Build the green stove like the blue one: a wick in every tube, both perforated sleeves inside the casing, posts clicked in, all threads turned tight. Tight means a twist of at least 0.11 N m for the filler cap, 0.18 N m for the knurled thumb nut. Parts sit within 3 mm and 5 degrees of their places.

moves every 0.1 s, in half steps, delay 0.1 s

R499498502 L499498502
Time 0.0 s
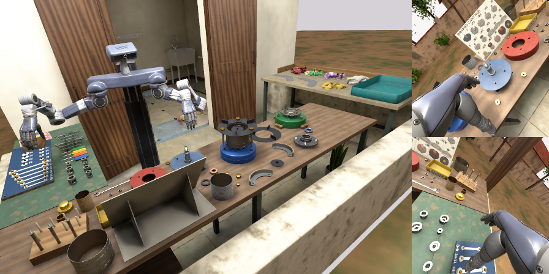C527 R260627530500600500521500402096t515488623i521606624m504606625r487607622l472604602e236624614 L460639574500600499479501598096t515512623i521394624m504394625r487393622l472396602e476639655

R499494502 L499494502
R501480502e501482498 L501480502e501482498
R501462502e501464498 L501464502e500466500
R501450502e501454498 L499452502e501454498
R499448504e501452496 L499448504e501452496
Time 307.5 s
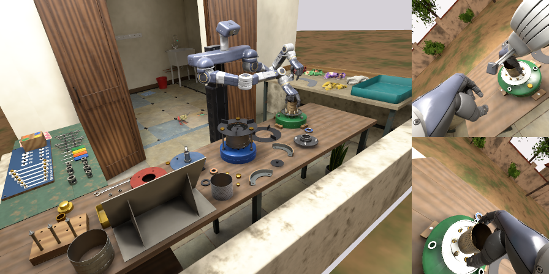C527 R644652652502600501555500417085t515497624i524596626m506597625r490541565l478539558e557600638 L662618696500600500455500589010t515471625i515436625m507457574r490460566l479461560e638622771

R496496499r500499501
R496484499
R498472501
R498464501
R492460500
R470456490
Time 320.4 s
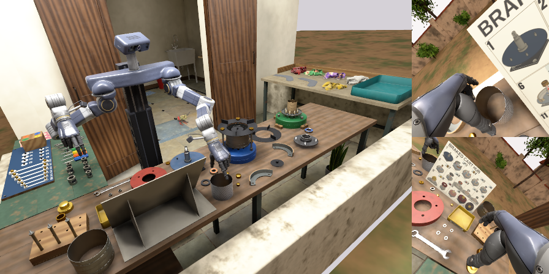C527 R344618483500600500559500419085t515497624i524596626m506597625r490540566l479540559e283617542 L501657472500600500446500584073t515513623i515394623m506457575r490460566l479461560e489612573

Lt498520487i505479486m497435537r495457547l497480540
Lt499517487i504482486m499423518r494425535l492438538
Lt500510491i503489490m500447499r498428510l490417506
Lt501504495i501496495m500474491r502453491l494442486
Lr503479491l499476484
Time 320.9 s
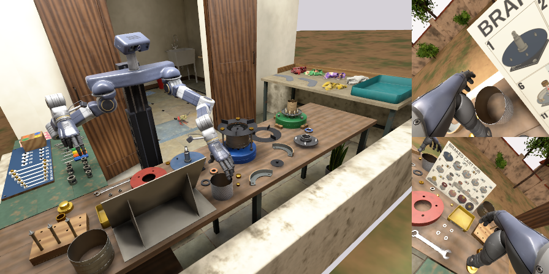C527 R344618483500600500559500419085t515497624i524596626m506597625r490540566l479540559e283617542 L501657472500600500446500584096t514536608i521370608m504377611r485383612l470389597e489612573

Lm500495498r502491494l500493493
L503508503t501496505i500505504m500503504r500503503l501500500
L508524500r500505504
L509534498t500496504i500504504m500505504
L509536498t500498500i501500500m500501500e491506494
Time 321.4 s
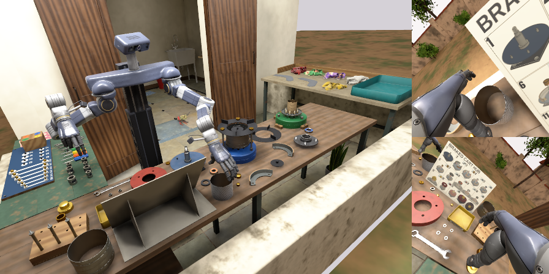C527 R344618483500600500559500419085t515497624i524596626m506597625r490540566l479540559e283617542 L502661472500600500446500584096t515533611i521375611m504374612r487375609l470380588e488613573

L506534500t500496501i500501500m500501500
L504532501t500499500
L501530504t500499501i500502502m500501501
L501528504t500499501
L501522504500498500500
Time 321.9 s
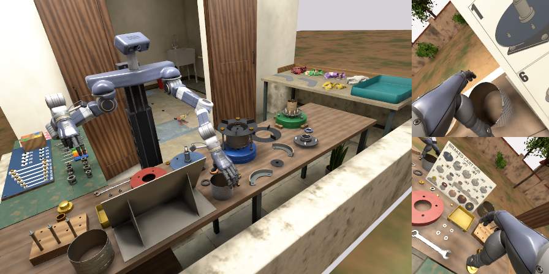C527 R344618483500600500559500419085t515497624i524596626m506597625r490540566l479540559e283617542 L503670471500600500446500584096t515530612i521377612m504376613r487375609l470380589e486616573

L499510502i500501501m500501501
L499502502t500502499i500499500m500499500
Lt500500501i500501500m500501500
Lt499503499i500499499m500499500
Lt500501500
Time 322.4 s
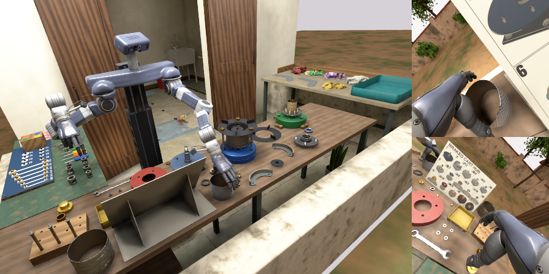C527 R344618483500600500559500419085t515497624i524596626m506597625r490540566l479540559e283617542 L503673471500600500445500584096t515530613i521378613m504376613r487375609l470380589e486617572

hold
Lt500495503i500504503m500506504r500504504l501501502
Lt500495503
Li500504504m500506504r500505504l501502503
Li500504503m500505503r500506504l501504504
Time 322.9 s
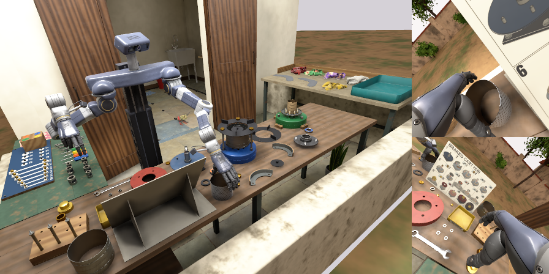C527 R344618483500600500559500419085t515497624i524596626m506597625r490540566l479540559e283617542 L503672471500600500445500584096t515526615i521380616m504381617r488379613l471381590e486617572

Lt500499501i500505504m500504504r500506504l501505505
Lt500498501i500506504m500504503r500506503l500505505
Lt500497502i500506504m500505503r500505503l500505504
Lt500496502i500507504m500506503r500505503l500505504
Lt500496502i500508504m500505503r500504503l500504503
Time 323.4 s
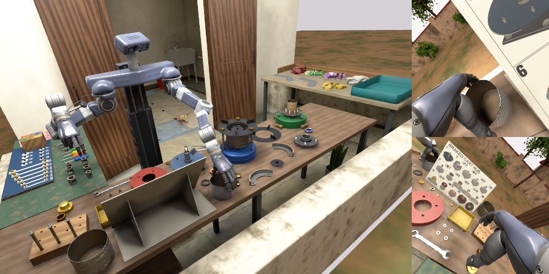C527 R344618483500600500559500419085t515497624i524596626m506597625r490540566l479540559e283617542 L503672471500600500445500584096t515522618i521389622m504389623r488388619l472389598e486617572

Lt500496502i500504502m500505503r500505503l500504503
Lt500497502i500502500m500505501r500505502l500507504
Lt500502499m500506501r500506501l500506504
Lr500505500
Lm500506500r500504500
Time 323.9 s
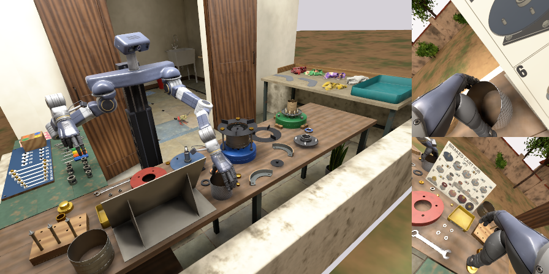C527 R344618483500600500559500419085t515497624i524596626m506597625r490540566l479540559e283617542 L503672471500600500445500584096t515522618i521392623m504397625r488397622l472397603e486617572

Lr500504500l500502501
Lm500505500r500504500l500503502
Lm500505500r500504500
Lm500505500r500504500l500503501
Lt500495502i500503501m500501500r500501500
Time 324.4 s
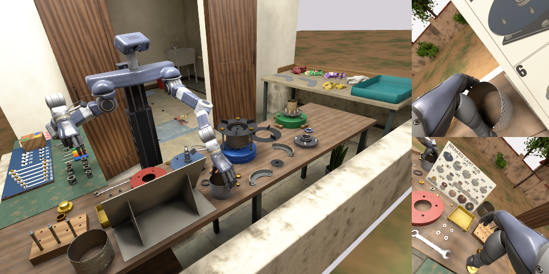C527 R344618483500600500559500419085t515497624i524596626m506597625r490540566l479540559e283617542 L503672471500600500445500584096t515523617i521393624m504403625r488403622l472403606e486617572

Lt500489504i500506502m500501500
Lt499484505i500508502m500503500l500498499
Li500509503m500505501
Lt499488503m500507500
Lt499491502
